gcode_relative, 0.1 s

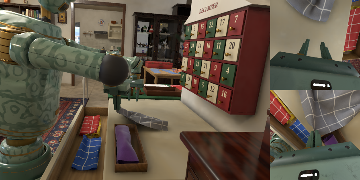R 448 -16 840, 7 13 -99, 91 -41 1, 4. L 549 224 818, -3 -11 -99, -94 35 -1, 38. Base. Camera 414 -885 1118, 12 97 -21, 99 -11 6

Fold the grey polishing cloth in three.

T1 G91 G1 X-2.8 Y-3.5 Z1.2 A0.0 B0.0 C0.0 S5.6
